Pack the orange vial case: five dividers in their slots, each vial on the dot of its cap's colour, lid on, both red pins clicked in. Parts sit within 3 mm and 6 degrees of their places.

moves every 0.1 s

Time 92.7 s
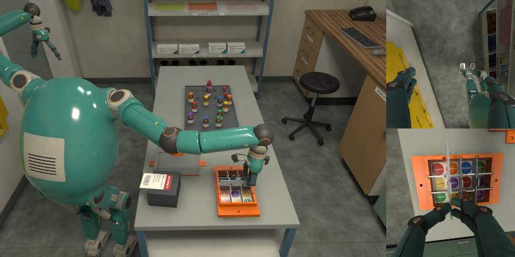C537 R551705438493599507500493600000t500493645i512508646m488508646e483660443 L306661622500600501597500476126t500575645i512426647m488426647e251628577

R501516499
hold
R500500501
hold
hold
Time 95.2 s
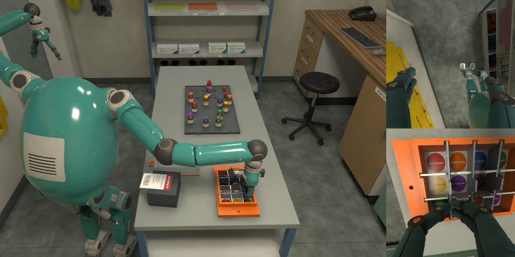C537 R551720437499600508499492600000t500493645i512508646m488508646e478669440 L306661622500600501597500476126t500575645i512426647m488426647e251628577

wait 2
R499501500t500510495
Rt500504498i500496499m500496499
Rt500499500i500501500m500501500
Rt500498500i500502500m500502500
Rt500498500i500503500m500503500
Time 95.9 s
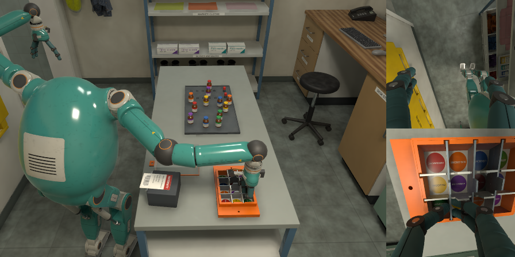C537 R551721437499600508499492600001t500490645i512508646m488509646e478670439 L306661622500600501597500476126t500575645i512426647m488426647e251628577

Rt500497500i500505500m500504500
Rt500494500i500507500m500505500
Ri500508501
Ri500508501
Ri500507501
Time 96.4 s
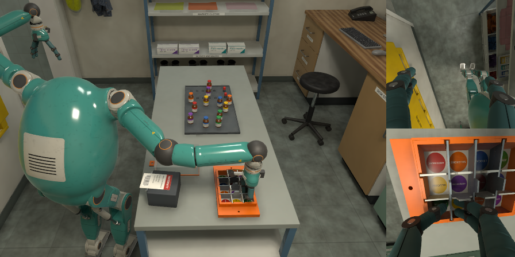C537 R551721437499600508499492600013t500484645i512515646m488514646e478670439 L306661622500600501597500476126t500575645i512426647m488426647e251628577

Ri500506501
hold
Ri500504501
hold
Ri500502501
hold
Ri500501501
hold
R500495501t500493500i500509501m500508500
R501485501i500510501
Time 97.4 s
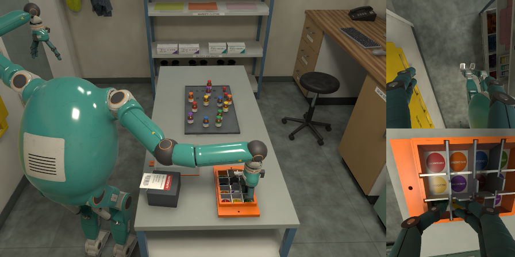C537 R551720437499600508499492600017t500483645i512519647m488516646e478669440 L306661622500600501597500476126t500575645i512426647m488426647e251628577

R500472501
R499459503i500502500
R495459515500499500500i500497499
R489470533500498500500
R484484546500498500500
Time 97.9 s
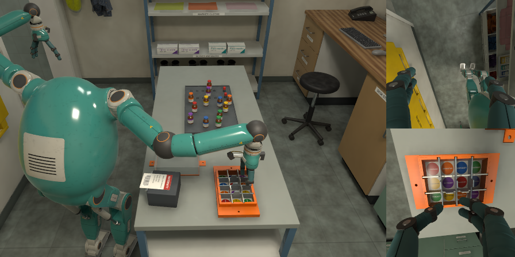C537 R549703444499600507498493600028t500477645i512524647m488522646e477661438 L306661622500600501597500476126t500575645i512426647m488426647e251628577

R483494551499498500500e491501494
R483499552499497500500i500499500
R482500552500497500500
R483500552500497500500
R483500553500497500500
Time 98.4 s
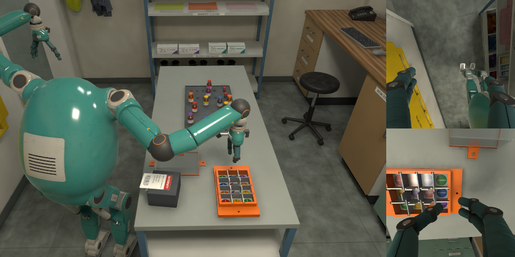C537 R540701472500600505493495600028t500477645i512522647m488522646e475662437 L306661622500600501597500476126t500575645i512426647m488426647e251628577

R483500553500497501500
R483500552500497501500
R483500552500497500500
R483500552500497500500
R483500552500497500500
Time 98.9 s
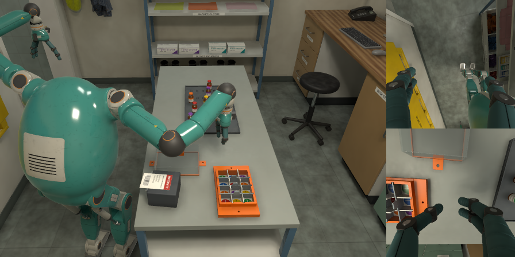C537 R532701497500600504488496599028t500477645i512522647m488522646e483662443 L306661622500600501597500476126t500575645i512426647m488426647e251628577

R483500552500497500500
R483500552500497500500
R483500552499497500500
R483500552499497500500
R483500552500497500500e522485535
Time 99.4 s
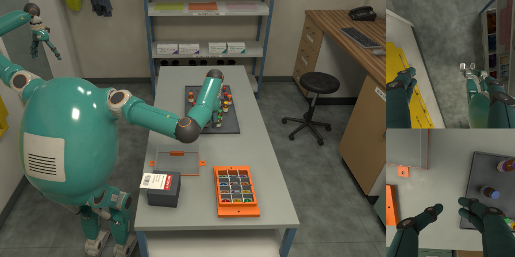C537 R521701528500600502482498598028t500477645i512522647m488522646e496658458 L306661622500600501597500476126t500575645i512426647m488426647e251628577

R483499552500497500500
R483499552500497500500
R483499553500497500500
R483500552500497500500
R483500552500497500500
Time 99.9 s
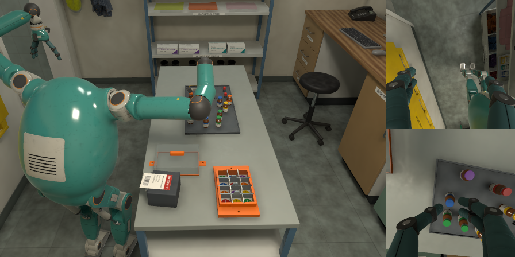C537 R512701556500600501476499597028t500477645i512522647m488522646e506649481 L306661622500600501597500476126t500575645i512426647m488426647e251628577

R482500552500497500500
R482501552500497500500
R483503551500498500500
R486507544500499500500
R490512532
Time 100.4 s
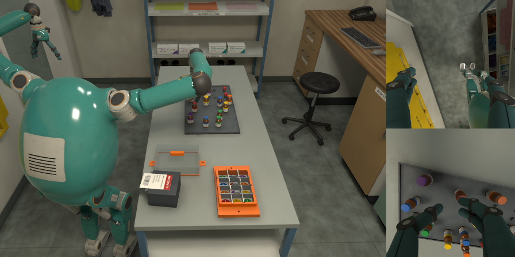C537 R503703583500600500472500596028t500477645i512522647m488522646e506639508 L306661622500600501597500476126t500575645i512426647m488426647e251628577

R494511517
R498505506
hold
R500500500
hold
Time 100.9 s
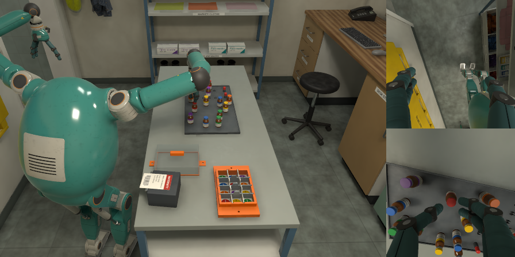C537 R502705587500600500472500596028t500477645i512522647m488522646e505638513 L306661622500600501597500476126t500575645i512426647m488426647e251628577

R500505500
R502513500
R502518500
R501516500
R500511500
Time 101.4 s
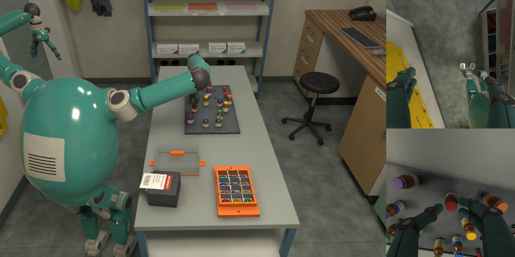C537 R502712588500600500472500596028t500477645i512522647m488522646e506639514 L306661622500600501597500476126t500575645i512426647m488426647e251628577

hold
hold
hold
Rt500505500i500495500m500496500
hold
Ri500495500m500496500
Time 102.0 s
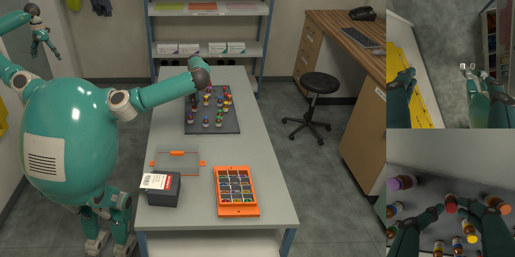C537 R502713588500600500472500596024t500479645i512520647m488521646e506639514 L306661622500600501597500476126t500575645i512426647m488426647e251628577

Rt500504500i500496500m500496500
Ri500497500m500496500
Rt500504499i500497499m500498500
Rt500508497i500494498m500495498
Rt500512495i500491497m500491497
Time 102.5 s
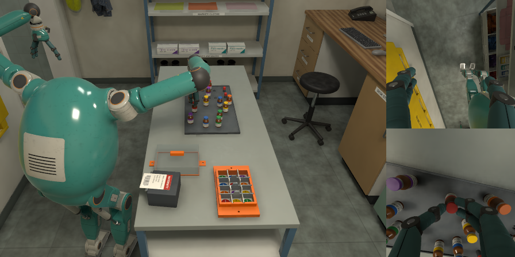C537 R502713588500600500472500596015t500484645i512515646m488517647e506639514 L306661622500600501597500476126t500575645i512426647m488426647e251628577

Ri500492497
Rt500511496i500491497m500490497
hold
hold
R500491500t500510496i500493498m500491497
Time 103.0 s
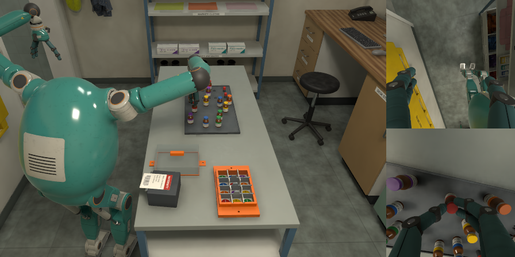C537 R502713588500600500472500596013t500485645i512514646m488516646e506639514 L306661622500600501597500476126t500575645i512426647m488426647e251628577

R500480500
R501466499t500509497i500494498m500492497
R502458494t500508497
R506462479i500495498m500493498
R511473463499499500500t500507497
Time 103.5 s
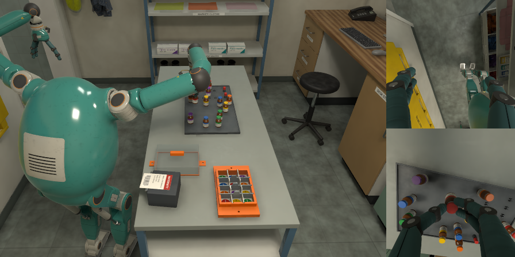C537 R504696584500600501472499596013t500485645i512514646m488516646e506638509 L306661622500600501597500476126t500575645i512426647m488426647e251628577

R513487453499497500500m500494498
R514496450499497500500e503522454
R515500449500497500500e499522453
R515500449499497500500
R514500448499497500500
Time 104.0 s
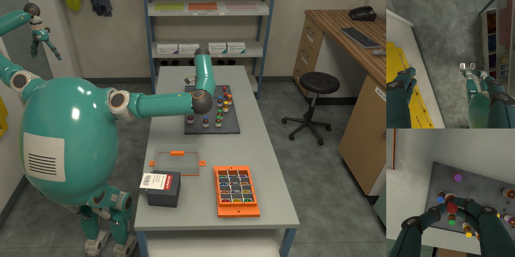C537 R510692560500600501468499595013t500485645i512514646m488517646e507650484 L306661622500600501597500476126t500575645i512426647m488426647e251628577

R514500449499497500500t500508497m500493497e489519458
R514501449499497500500t500507498i500496499m500494498e485511459
R515500449499497500500e481503459
R515499449500497500500e479503461
R515499449499497500500e479507465
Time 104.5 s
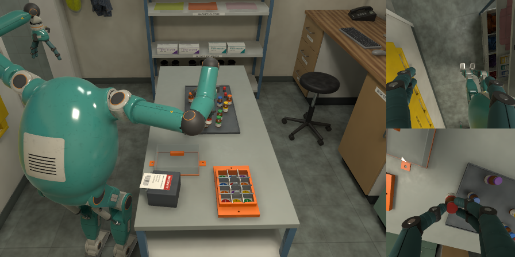C537 R519692530500600500462500592014t500485645i512514647m488517646e498657462 L306661622500600501597500476126t500575645i512426647m488426647e251628577

R514500450499497500500t500506497e479508469
R514501450499497500500t500505498e475499468
R514500449500497500500i500497499m500495498e474496471
R514499449500497500500
R515500449499497500500t500506498i500496499m500494498
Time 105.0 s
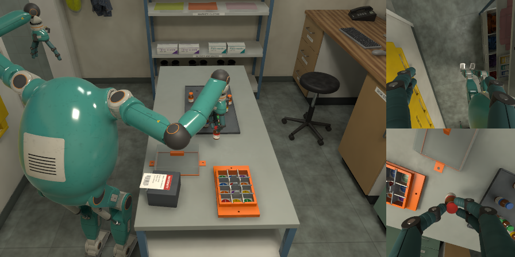C537 R526692502499600500457500590014t500484645i512514647m488517646e485658445 L306661622500600501597500476126t500575645i512426647m488426647e251628577

R515500450499497500500i500496498
R515500450499497499500t500507497
R514500449500497499500
R514500449500497500500i500495499m500493498
R514500449499497500500t500508497i500494498m500492497
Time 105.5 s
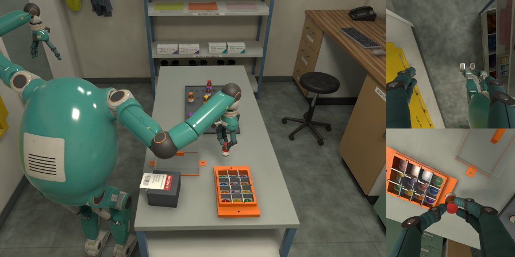C537 R534692475499600500452500588013t500485645i512514646m488517646e476660438 L306661622500600501597500476126t500575645i512426647m488426647e251628577

R515502450499497500500t500510496i500493497m500491496
R514505453m500490496
R510510464499499499500i500493498m500491497
R506512478499499499500t500511496i500493498
R503509490m500490497
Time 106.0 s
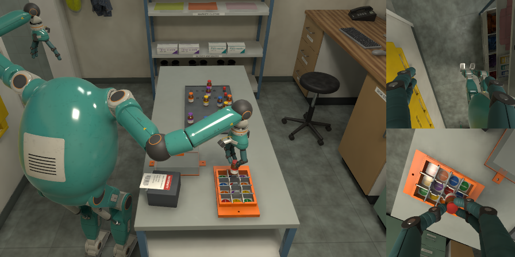C537 R540696453499600499449501586013t500485645i512514646m488516646e472661435 L306661622500600501597500476126t500575645i512426647m488426647e251628577

hold
hold
hold
Rt500509497i500494498m500491497
R500501500t500508497m500492497
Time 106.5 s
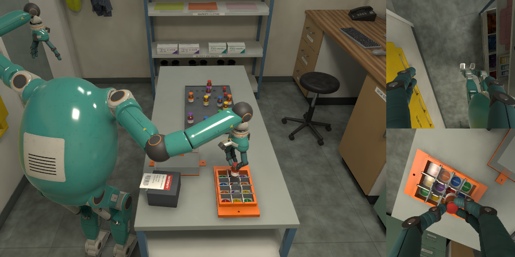C537 R541697452500600499449501586013t500485645i512514646m488516646e472661435 L306661622500600501597500476126t500575645i512426647m488426647e251628577

R501508499501500501500i500495498
R502516499501500502500t500508497m500493497
R503523499501500502500t500507497
R502527500501500501500i500496499m500493498
R500526500t500508497i500495499
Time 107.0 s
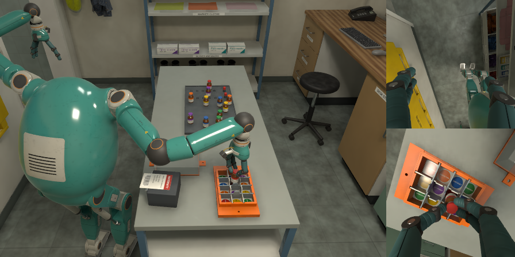C537 R541708452497600500449498586013t500485645i512514646m488517646e472666435 L306661622500600501597500476126t500575645i512426647m488426647e251628577

R500521500t500509496i500494498m500492497
R500514500m500491497
R500509500t500509497m500492497
hold
R500501500
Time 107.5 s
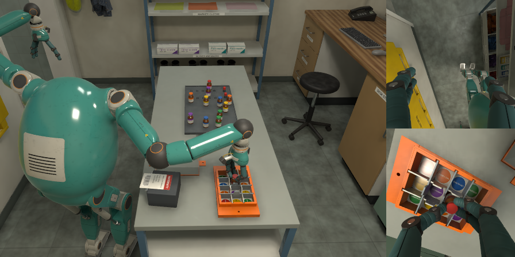C537 R541713452497600500449498586014t500484645i512514646m488517646e472669435 L306661622500600501597500476126t500575645i512426647m488426647e251628577

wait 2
Rt500504498i500497499m500496499
Rt500499500i500499500m500500501
Rt500499500i500502500m500502500
Rt500498500i500503500m500503500
Rt500497500i500504500m500504500
Rt500494500i500507500m500505500
Rm500503500
Rt500497500m500501500
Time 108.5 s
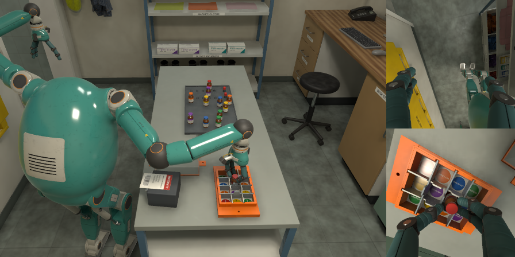C537 R541713452497600500449498586027t500477645i512521646m488522646e472670435 L306661622500600501597500476126t500575645i512426647m488426647e251628577

hold
hold
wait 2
R500495500
R500486500
R497477507
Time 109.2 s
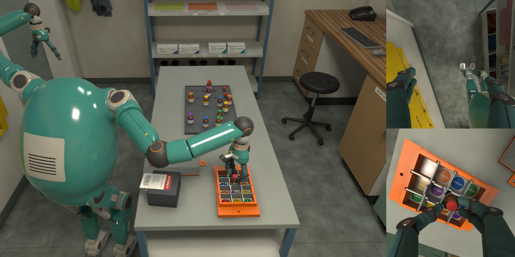C537 R541709452497600500449498586028t500477645i512522646m488522646e472668435 L306661622500600501597500476126t500575645i512426647m488426647e251628577

R491473522
R485477536500501500500
R482488545500503500500
R480496549500504501500
R480499550501504501500
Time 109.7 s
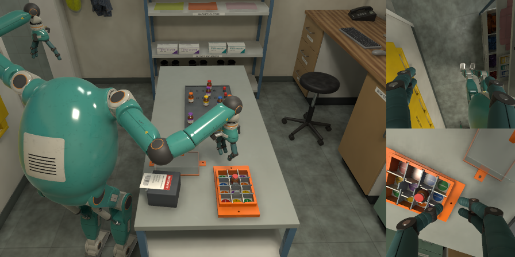C537 R534702471498600500452499588028t500477645i512522646m488522646e473666436 L306661622500600501597500476126t500575645i512426647m488426647e251628577

R480500550501504500500
R480500550500504500500
R479500551500504500500
R480500551500504500500
R480499550501504500500
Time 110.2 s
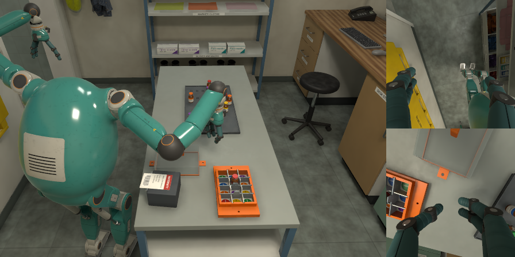C537 R522701501499600500459500591028t500477645i512522646m488522646e481666442 L306661622500600501597500476126t500575645i512426647m488426647e251628577

R480499550501504500500
R480500550501504500500
R480500551500504500500
R480500550500504500500
R479499551501504500500
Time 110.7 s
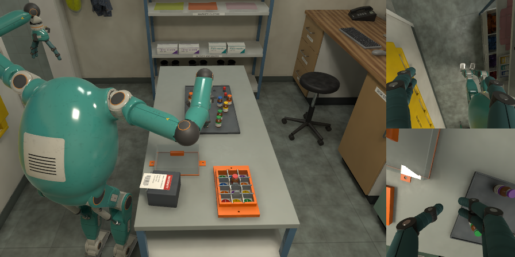C537 R511701528499600500466500594028t500477645i512522646m488522646e494661456 L306661622500600501597500476126t500575645i512426647m488426647e251628577

R480499550501504500500e523482538
R480500551500504500500e522479542
R480502550500504500500e519479544
R480504550501503500500e515480545
R483506542501502500500
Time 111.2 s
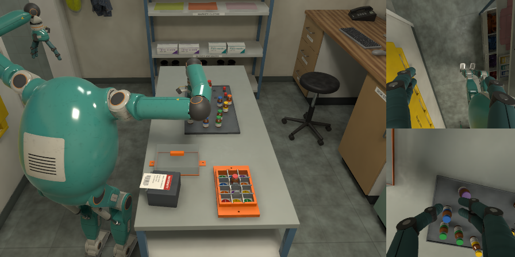C537 R500702555500600500472500596028t500477645i512522646m488522646e505651478 L306661622500600501597500475126t500575645i512426647m488426647e251628577

R487511530
R493510517
R498506506
hold
hold
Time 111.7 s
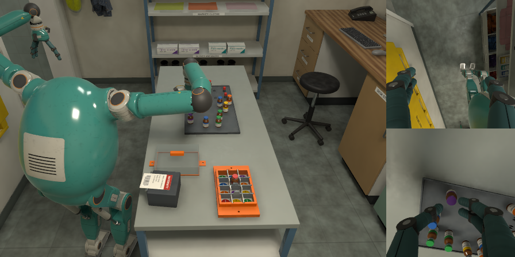C537 R497706561500600500472500596028t500477645i512522646m488522646e507647487 L306661622500600501597500476126t500575645i512426647m488426647e251628577

hold
R499508500
R498516500500501500500
R499518500
R500514500
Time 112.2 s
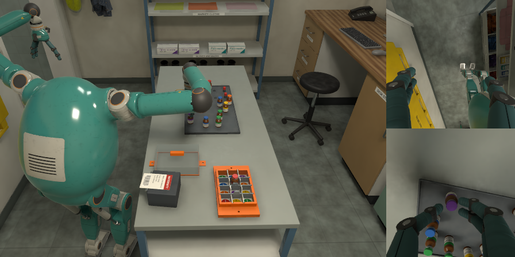C537 R497712561500600500473500596028t500477645i512522646m488522646e507647487 L306661622500600501597500476126t500575645i512426647m488426647e251628577

R500507500
hold
hold
Rt500504500i500496500m500496500
Rt500505500i500495500
Rm500495500
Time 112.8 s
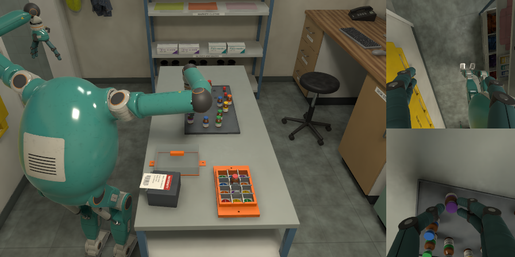C537 R497713561500600500473500596021t500481645i512519646m488519646e507647487 L306661622500600501597500476126t500575645i512426647m488426647e251628577

Rt500504500i500495500m500495500
Ri500498500m500498500
Rt500507498i500495499m500495499
Rt500510496i500493497m500493497
Rt500510496i500492497m500492497
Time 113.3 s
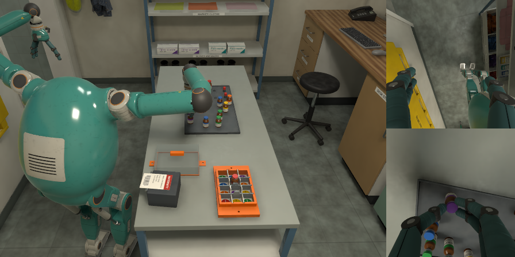C537 R497713561500600500473500596014t500484645i512516646m488516646e507647487 L306661622500600501597500476126t500575645i512426647m488426647e251628577

Rt500510496i500492497m500491497
Rt500510496
Rm500491497
Rt500511496i500492498
hold
R500499500i500491497m500490497
R500491500
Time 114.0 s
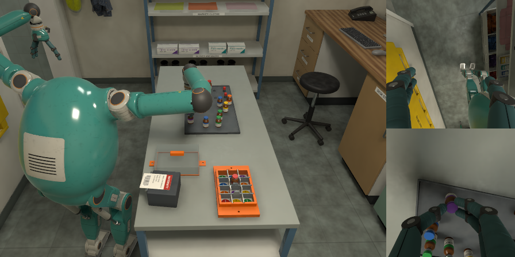C537 R497712561500600500473500596013t500485645i512515646m488516646e507647487 L306661622500600501597500476126t500575645i512426647m488426647e251628577

R500481500
R500467498t500510496i500493497m500492497
R502458494t500509496
R507463480t500508497i500494498e497505483
R513475465500501501500m500493497e493510470
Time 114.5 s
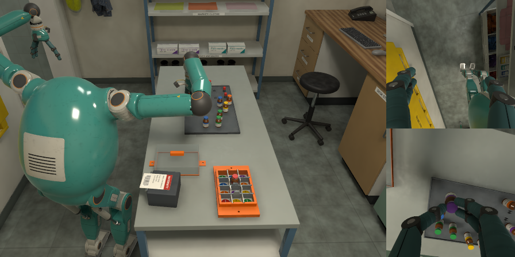C537 R499695556500600501473499596013t500485645i512515646m488515646e506649484 L306661622500600501597500476126t500575645i512426647m488426647e251628577

R517487454499503500500t500509497e490518461
R518496451499503500500e487522460
R518500451499503500500m500492498e482514458
R518501451499503500500e478507458
R518500451499504500500e477508462
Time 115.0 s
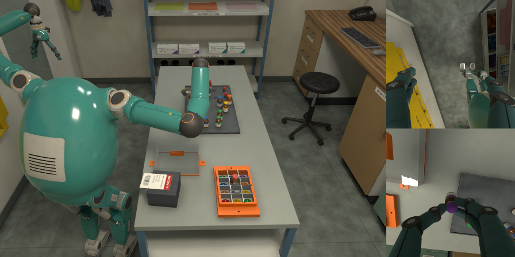C537 R508693532499600500478500598013t500485645i512515646m488516647e498657461 L306661622500600501597500476126t500575645i512426647m488426647e251628577

R519500451500504500500e475509464
R519500451500503500500t500508497i500495498m500493497e472499466
R518500451499503499500t500507497m500494497e472497469
R518499451499503499500t500506498i500496499m500494498e474503474
R518500451499503500500e477506479
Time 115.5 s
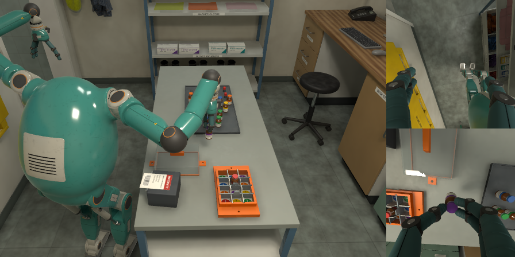C537 R519693503500600500485500599014t500484645i512515646m488516646e483659444 L306661622500600501597500476126t500575645i512426647m488426647e251628577

R518500451499504500500t500508497i500494498m500493498
R518500451500504500500
R518500451500503500500i500495498
R518500451499503500500t500507497
R518500452499503499500m500494498
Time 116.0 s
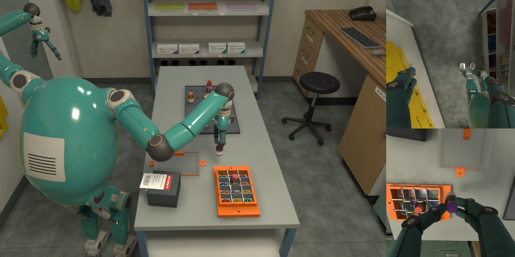C537 R528693476499600500492500600013t500484645i512515646m488516646e473661436 L306661622500600501597500476126t500575645i512426647m488426647e251628577

R519500452499503499500
R519500451499504500500
R518501451499504500500t500508497i500494498m500493497
R518502452500503499500t500509497m500492497
R517505454500502499500
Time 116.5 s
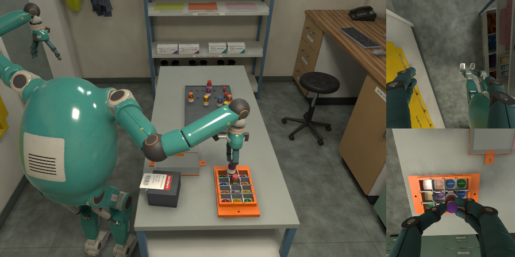C537 R538693450499600500498500600013t500485645i512515646m488515646e470660434 L306661622500600501597500476126t500575645i512426647m488426647e251628577

R513509465
R508512479499501500500
R504509491
hold
hold
